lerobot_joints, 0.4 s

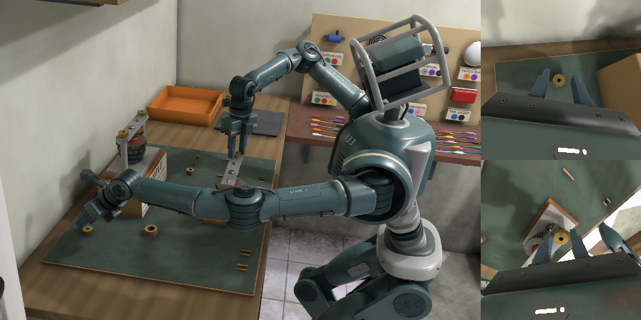R joints 122 14 -111 90 -59 79 97, 448 -22 164, 1 0 -100, -50 -87 0, 35. L joints 85 32 -87 40 -89 45 -7, 758 324 60, 65 -14 -75, -22 -98 -1, 42. Torso joints 285. Base. Camera 134 1255 825, 20 -86 -46, -96 -27 8
{"right_j1.pos": 122.0, "right_j2.pos": 14.3, "right_j3.pos": -111.2, "right_j4.pos": 89.6, "right_j5.pos": -58.7, "right_j6.pos": 79.5, "right_j7.pos": 96.6, "right_grip.pos": 32, "left_j1.pos": 84.6, "left_j2.pos": 31.7, "left_j3.pos": -87.4, "left_j4.pos": 39.6, "left_j5.pos": -88.7, "left_j6.pos": 44.7, "left_j7.pos": -6.7, "left_grip.pos": 38, "t1.pos": 285.3, "forward.pos": 0.0, "left.pos": 0.0, "turn_left.pos": 0.0}

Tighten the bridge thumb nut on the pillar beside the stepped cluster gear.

{"right_j1.pos": 117.2, "right_j2.pos": 15.7, "right_j3.pos": -104.7, "right_j4.pos": 89.6, "right_j5.pos": -64.3, "right_j6.pos": 84.2, "right_j7.pos": 49.8, "right_grip.pos": 32, "left_j1.pos": 84.6, "left_j2.pos": 31.7, "left_j3.pos": -87.4, "left_j4.pos": 39.6, "left_j5.pos": -88.7, "left_j6.pos": 44.7, "left_j7.pos": -6.7, "left_grip.pos": 38, "t1.pos": 285.1, "forward.pos": 0.0, "left.pos": 0.0, "turn_left.pos": 0.0}
